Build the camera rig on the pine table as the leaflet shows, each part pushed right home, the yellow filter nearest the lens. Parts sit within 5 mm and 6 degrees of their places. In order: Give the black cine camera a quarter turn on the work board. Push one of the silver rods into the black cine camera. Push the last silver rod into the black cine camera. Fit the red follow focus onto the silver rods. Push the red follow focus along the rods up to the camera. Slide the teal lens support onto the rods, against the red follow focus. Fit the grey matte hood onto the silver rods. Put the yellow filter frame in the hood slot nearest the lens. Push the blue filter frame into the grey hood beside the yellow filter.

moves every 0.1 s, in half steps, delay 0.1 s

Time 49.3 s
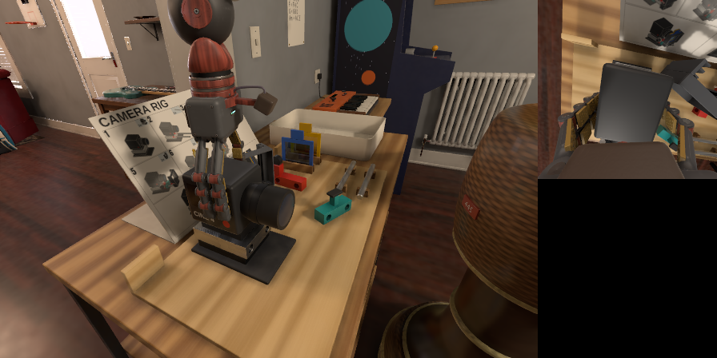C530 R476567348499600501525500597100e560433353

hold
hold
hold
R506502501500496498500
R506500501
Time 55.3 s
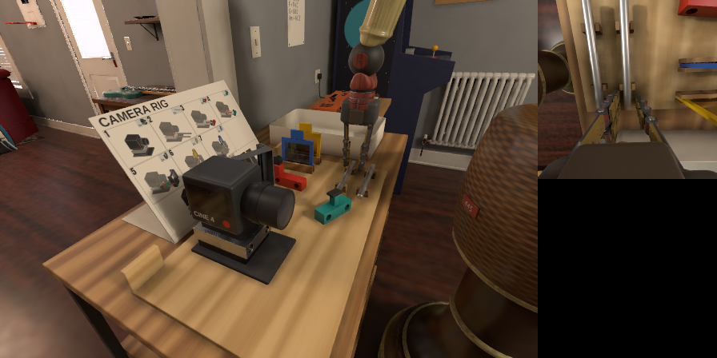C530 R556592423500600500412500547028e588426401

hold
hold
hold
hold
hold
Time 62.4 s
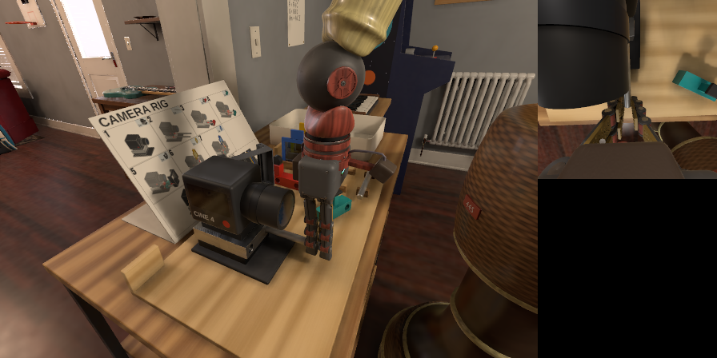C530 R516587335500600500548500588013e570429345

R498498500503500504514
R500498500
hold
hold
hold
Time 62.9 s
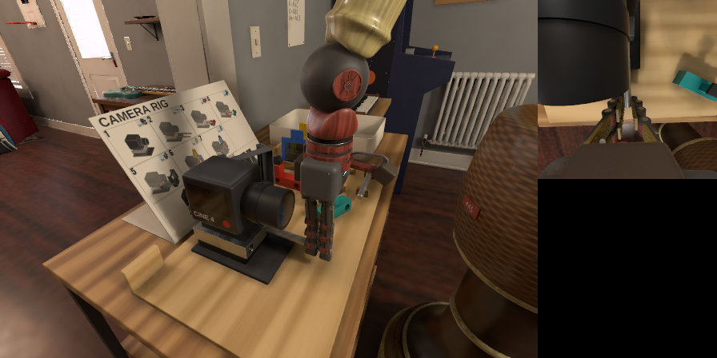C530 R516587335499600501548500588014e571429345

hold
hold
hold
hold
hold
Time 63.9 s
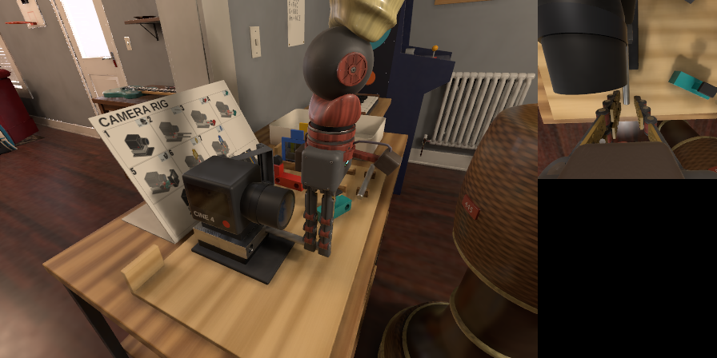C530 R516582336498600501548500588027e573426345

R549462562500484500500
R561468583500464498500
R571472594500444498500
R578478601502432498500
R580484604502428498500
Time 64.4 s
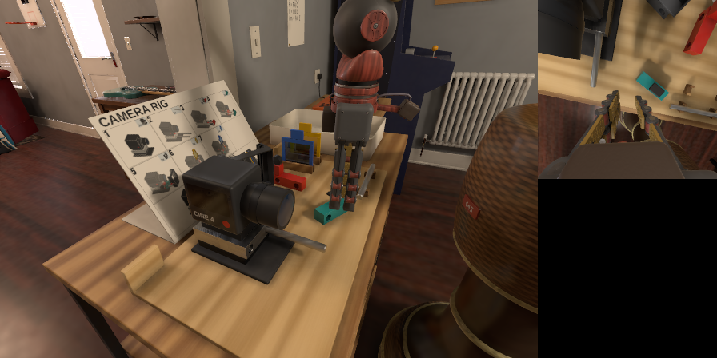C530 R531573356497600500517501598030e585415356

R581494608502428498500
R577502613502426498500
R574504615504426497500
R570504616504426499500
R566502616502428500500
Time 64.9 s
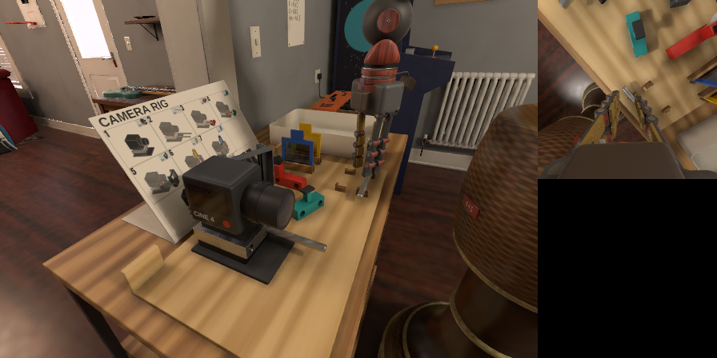C530 R550573386498600499451500587030e596411372

R565502612502432498500
R557502595504442497500
R546504577504454499500
R536506558504472499500
R526510543502486498500
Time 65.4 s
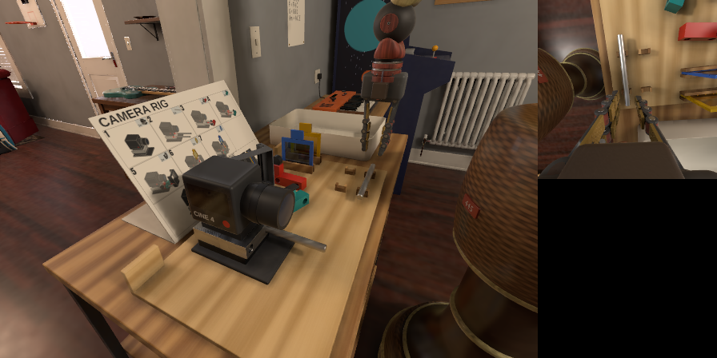C530 R565574413498600499413499550030e604411388

R516510526
R510508513
R504504503
R502500500
hold
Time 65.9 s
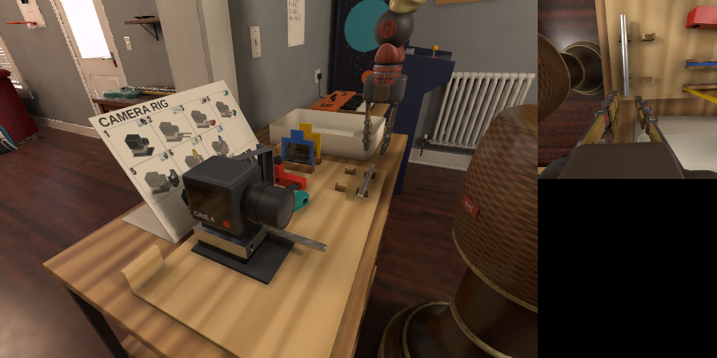C530 R567577417499600499412500548030e603413392

hold
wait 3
R501498496
hold
R502496498
hold
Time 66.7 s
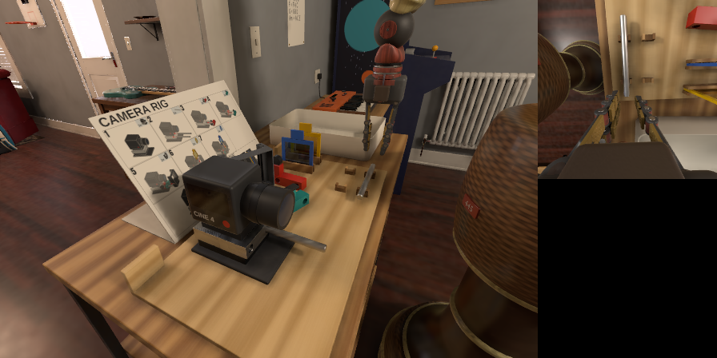C530 R567577417500600499412500548030e603413391

hold
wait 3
R502506498
R504516497502500500500
R506536499
R506552499
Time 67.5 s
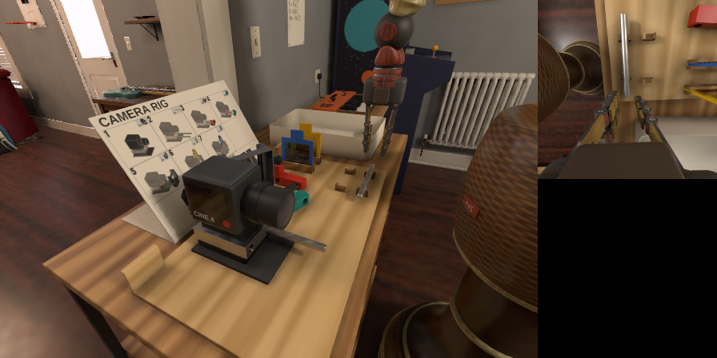C530 R567578417500600500412500548030e601414392

R504554497
R502544498
R502526498
R504512497
R502502500
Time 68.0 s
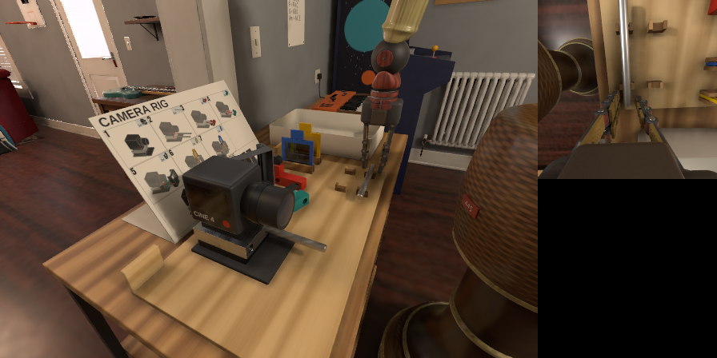C530 R568591417500600500412500548030e594423398

hold
hold
R502496498500500500476
hold
hold
hold
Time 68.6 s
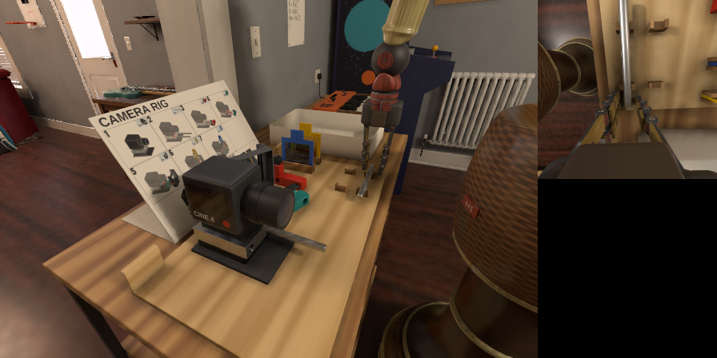C530 R568592417500600500412500548025e594423398

R500498500
hold
hold
hold
hold
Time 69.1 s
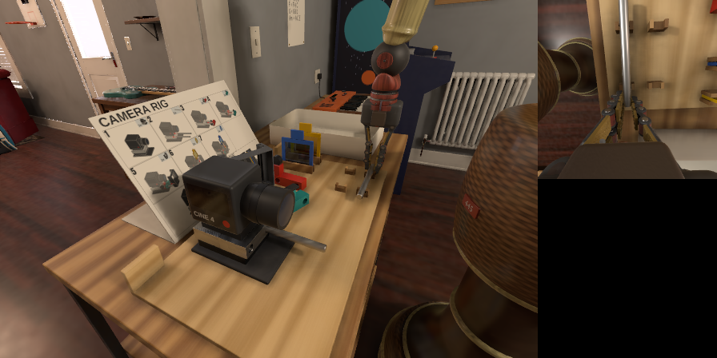C530 R568592417500600500412500548013e593424398

hold
R502486498
R499468494
R491434477
R482406456500502500500
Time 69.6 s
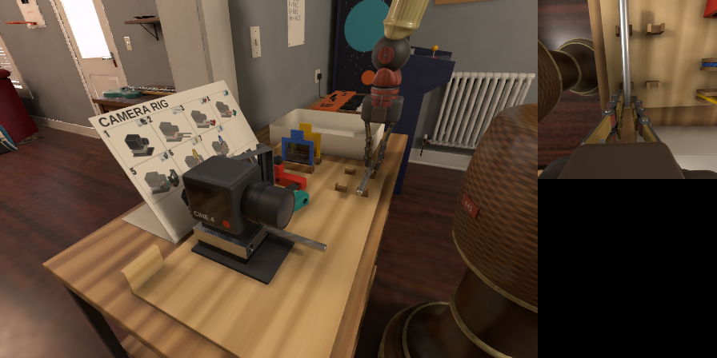C530 R567585415500600500412500548013e597418394

R469396435500510500500
R461402416498518500500
R453412403498528498500
R448422398498538498500
R445432392496542501500
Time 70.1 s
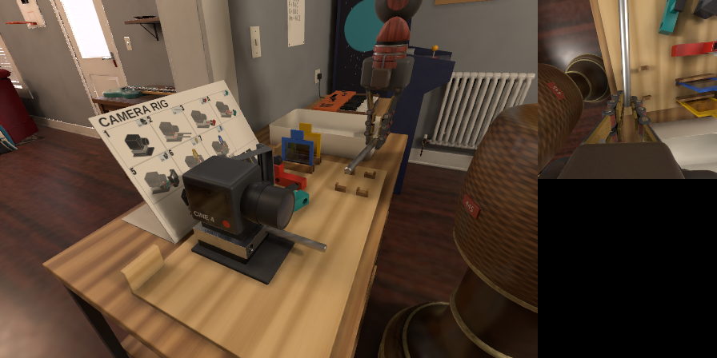C530 R556560393500600502424499565013e609404372

R445442386496544503500
R442452381496544501500
R442462379496542501500
R439472377496542501500
R441480377496544501500
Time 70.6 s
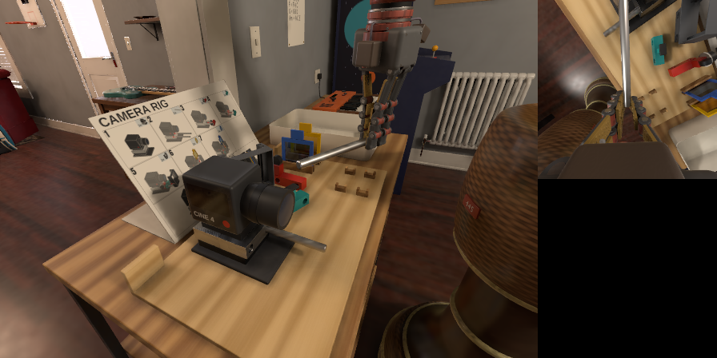C530 R542549364500600502451498587013e610401361

R441488375496544503500
R441496375496542503500
R441502375496542501500
R443510374496542501500
R445518374498544502500
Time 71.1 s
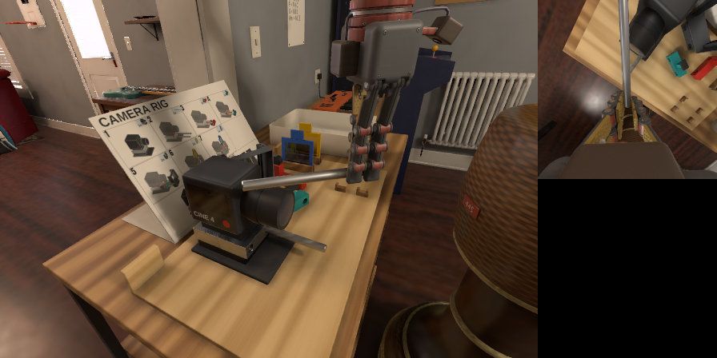C530 R527548330500600501489499599013e600405348

R450526378498544502500
R459538386496540503500
R476552406496538503500
R501562449496534503500
R528568494498532502500
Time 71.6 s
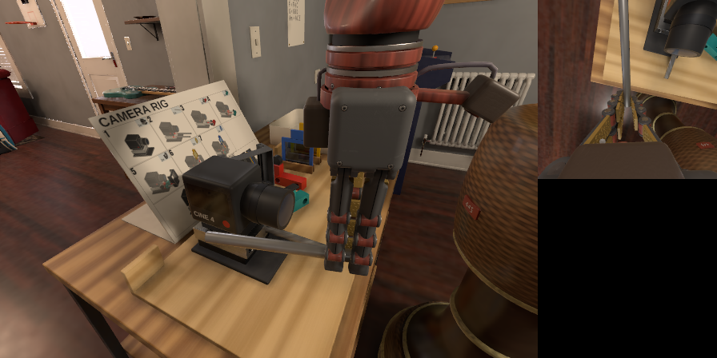C530 R516559300500600501526499597013e586416332

R545564532498530502500
R549554552498528502500
R537542552498520500500
R522532542500510500500
R509520525502504500500
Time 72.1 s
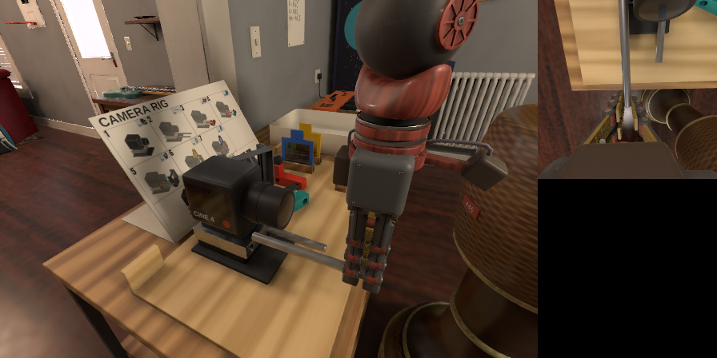C530 R526575310500600499548501588013e582421333

R504510514
hold
hold
hold
hold
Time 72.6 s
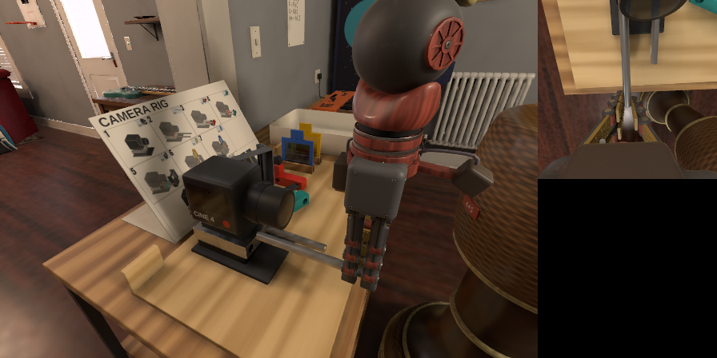C530 R526577312500600500548500588013e582422334

hold
R503496504
hold
R503496504
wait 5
R500506502
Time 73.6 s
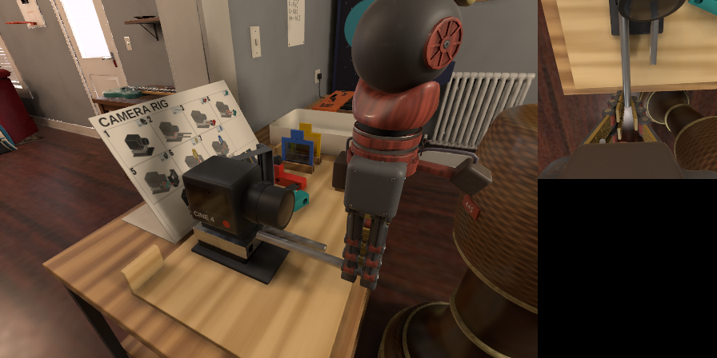C530 R526577312500600500548500588013e582421334

R498516502
R497532504498500500500
R493540505
R491534507
R489518509
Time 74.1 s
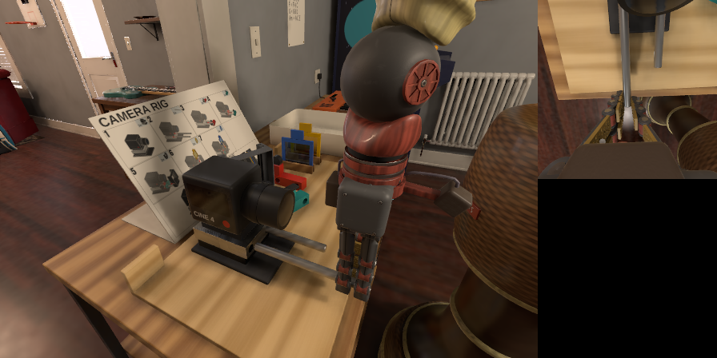C530 R524585313500600500548500588013e576428333

R487504512
R487496512
R489496509500500502500
R491496507
hold
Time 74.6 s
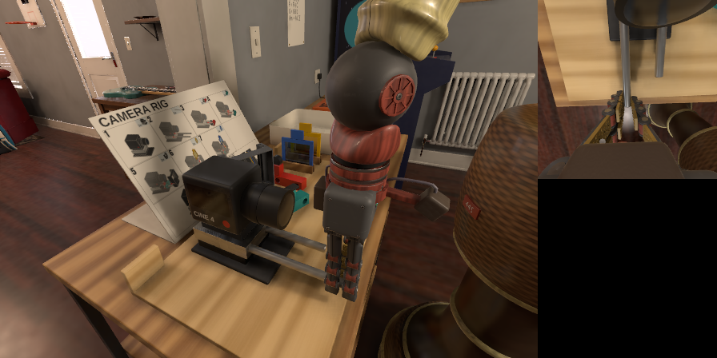C530 R521586315500600500548501588013e574429334

R494496503
hold
hold
R491496507
R481496513
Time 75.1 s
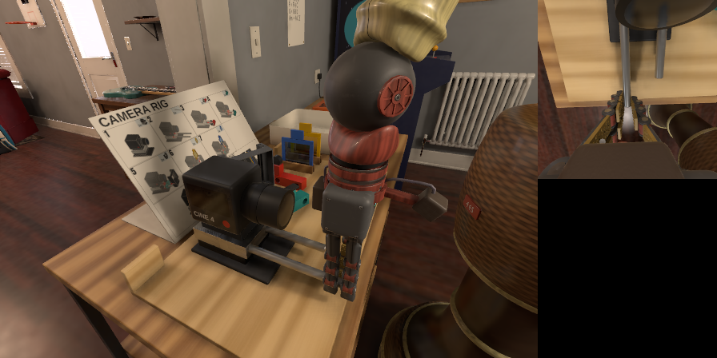C530 R521586315500600500548500588013e574429334

R468494518
R459494524
R457494526
R459496524
R464494519
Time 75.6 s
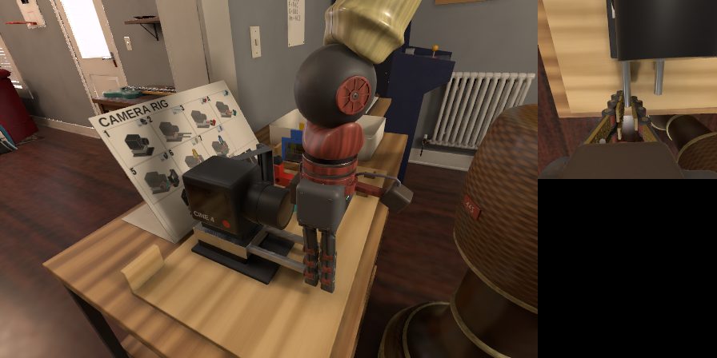C530 R513587319500600499548500588013e570431337

R472494516
R478494513
R483494510
R489496508
R492496503501500506500
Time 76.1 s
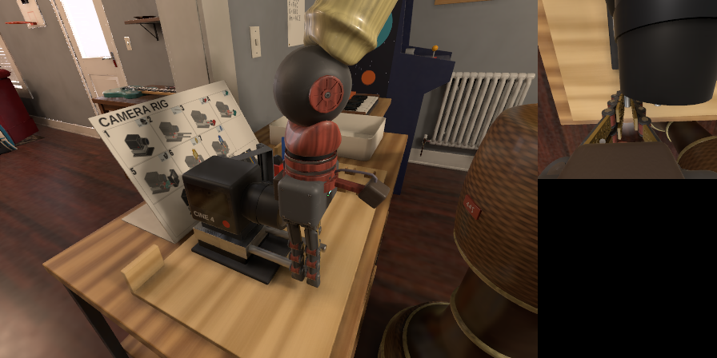C530 R509587322501600499548500588013e568433338

R496498503
R500500500503500506514
hold
hold
hold
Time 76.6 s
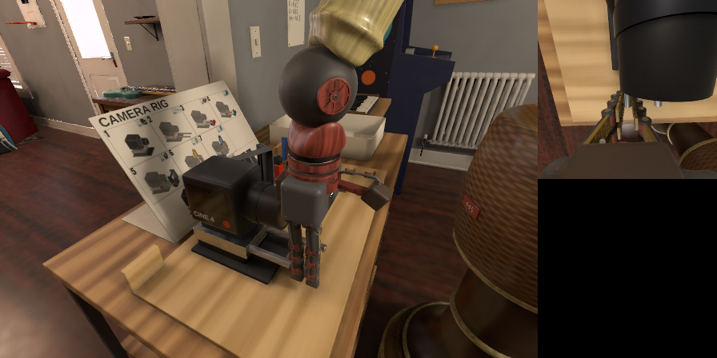C530 R508587322498600500548501588016e568433338

hold
hold
hold
hold
hold
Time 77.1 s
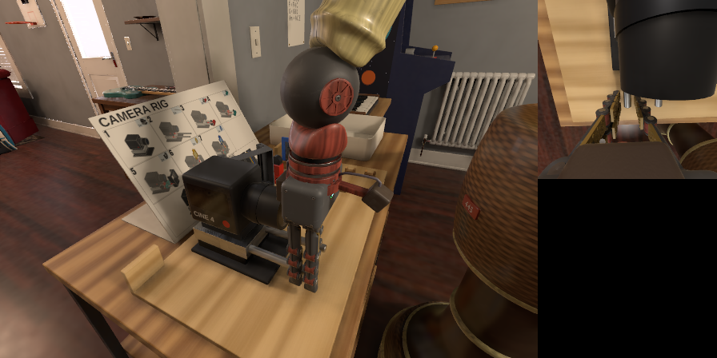C530 R509587321498600501548501588027e569433338

R502488502
R502476502
R505460507
R510450517500500500540
R520452542500492500540
R531462569500482498540
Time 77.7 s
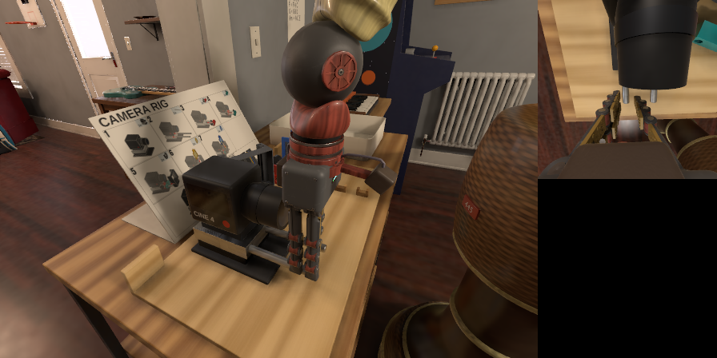C530 R509580323497600501548501588027e573428339

R539470594500464498540
R539476612500448500540
R532480623502440500539
R521480626502436498500
R497480628502436498500
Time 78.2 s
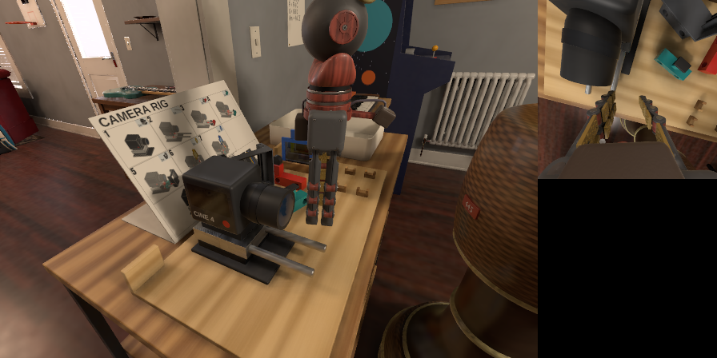C530 R517573349498600499513501599052e580419354

R478484628502436500500
R460486626502436500500
R452486625504436499500
R445486622504436499500
R447488618502438500500
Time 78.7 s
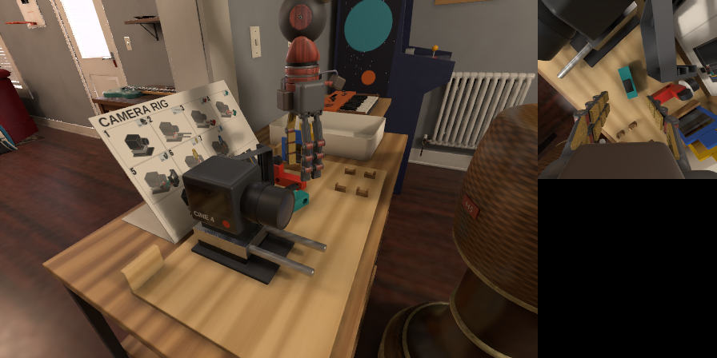C530 R510569382499600499454501589074e578421371

R451494605502444502500
R459498590502454502500
R471502568502468502500
R476506548502482502500
R487508526
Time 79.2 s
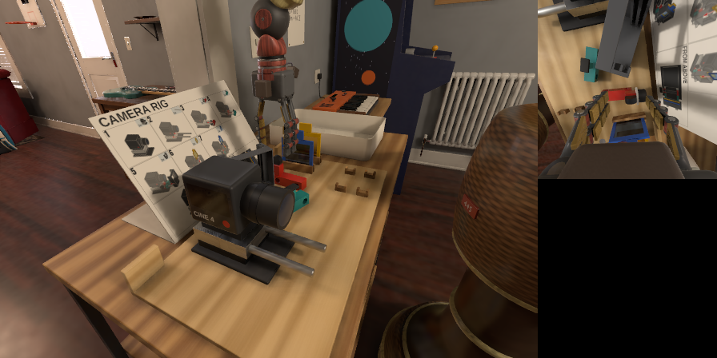C530 R497568409499600498418500557074e571430386

R495508511
R499502504502500502500
hold
hold
hold
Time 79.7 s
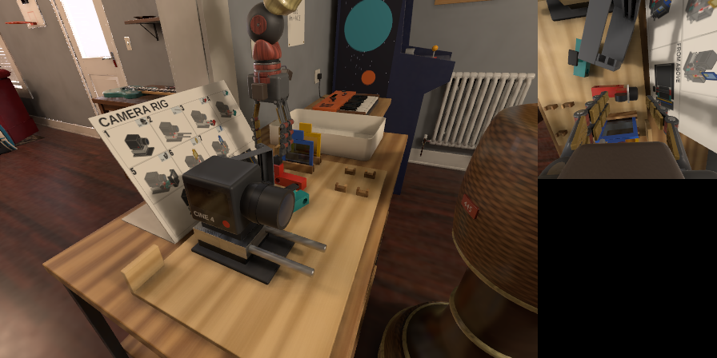C530 R495570412499600499417500556074e570431386

hold
R502496498
hold
R502498498
hold
hold
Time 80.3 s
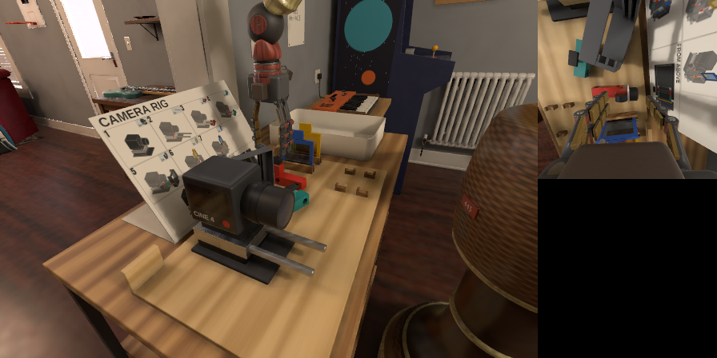C530 R495570412499600500417499556074e569431386

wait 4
R504504499
R506514501500500498500
R506534501
R504552501
R504554499
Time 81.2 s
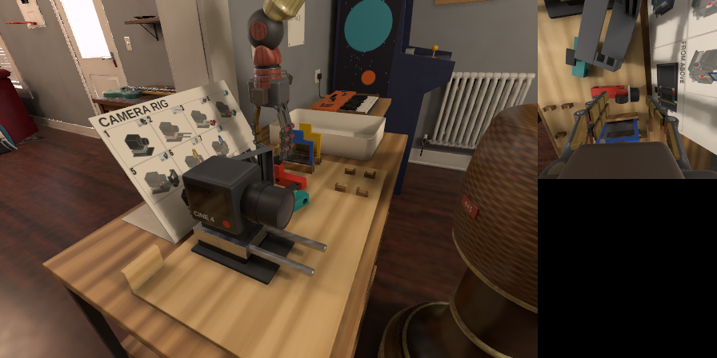C530 R496574412500600499417500556074e568433387

R502544500
R502526500
R504512499
R502502500
hold
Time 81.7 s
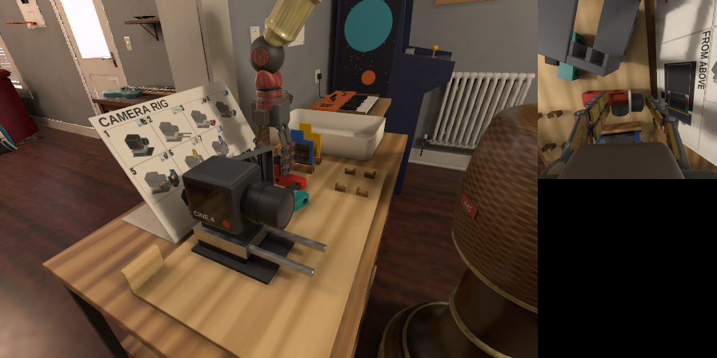C530 R496585412500600499417500556074e564440388

hold
R502496500500500500470
hold
hold
hold
hold
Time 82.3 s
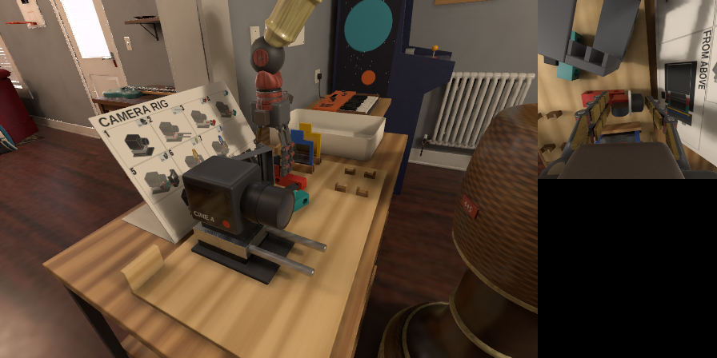C530 R496585412500600499417500556069e564440389

hold
hold
hold
hold
hold
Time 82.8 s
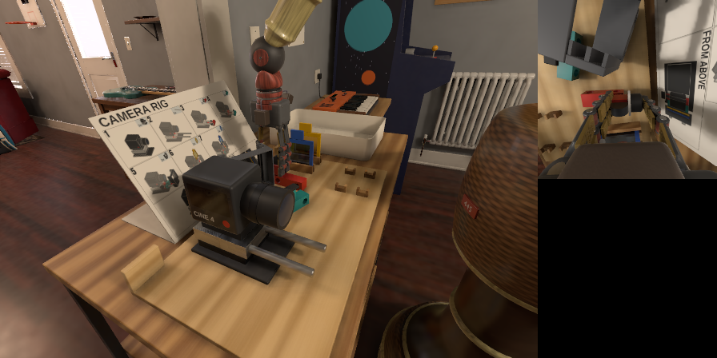C530 R496585412500600499417500556055e564440389

hold
hold
R505486495
R511472491
R527452474500494500500
R547440456500486500500
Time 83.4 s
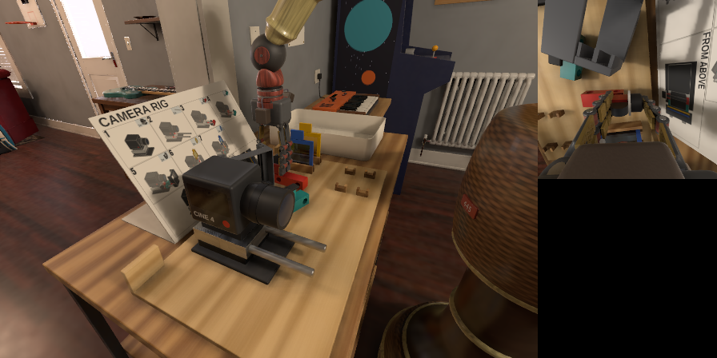C530 R497583411500600500417500556055e565438388

R564444433500470500500
R572456416500452500500
R572470402500442498500
R566478390500438498500
R559486383498436498500
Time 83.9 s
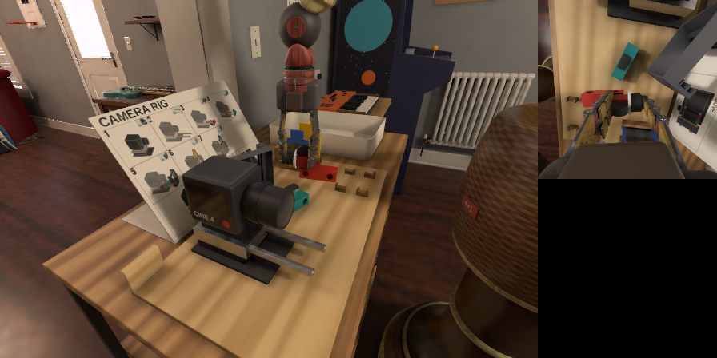C530 R513572393498600501403498525055e579422376

R553490380498436498500
R542492375498436498500
R529496371500436498500
R515500371500436498500
R505504370498436498500
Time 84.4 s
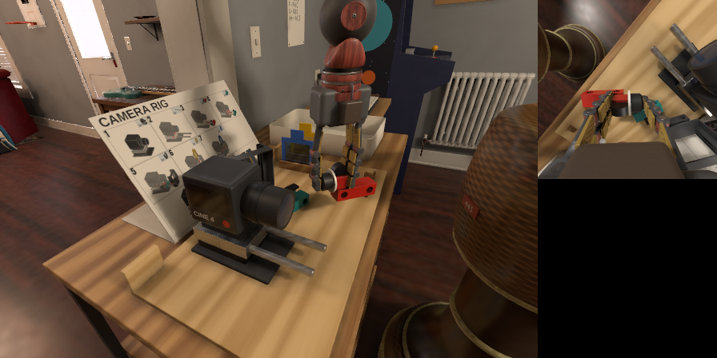C530 R527570356499600501408499461055e587415355

R491506372498436498500
R482508375498438500500
R474508393498446500500
R472508411498456500500
R469510430498470500500
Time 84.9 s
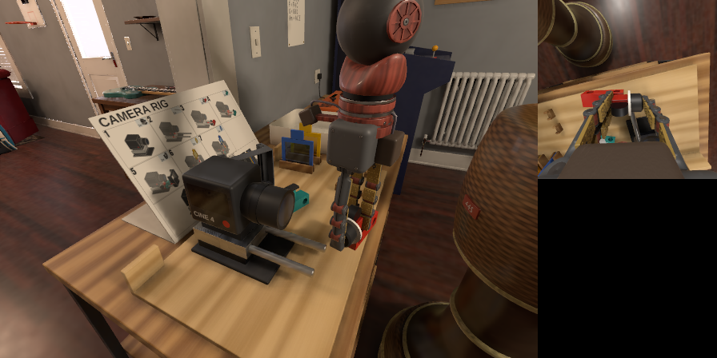C530 R525573327499600501439500421055e584419342

R466514444498482500500
R465518460
R469518476
R479514491
R488506500
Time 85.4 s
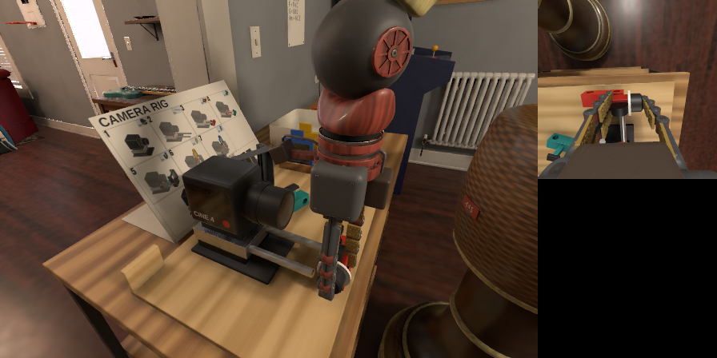C530 R515579312499600500452500412055e576427334

hold
R502496502
hold
hold
hold
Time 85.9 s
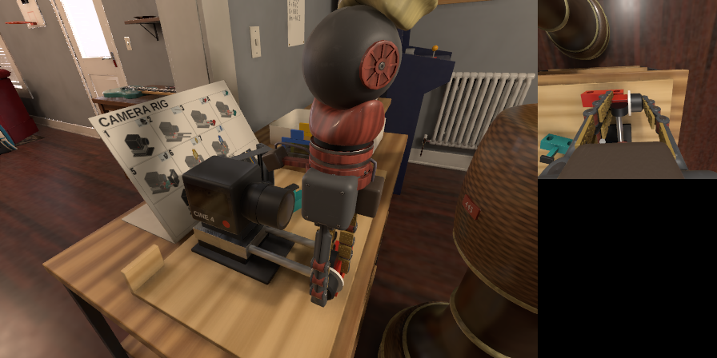C530 R514580312499600500452500412055e575427334

hold
R503494504
hold
R503494504
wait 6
R498496502
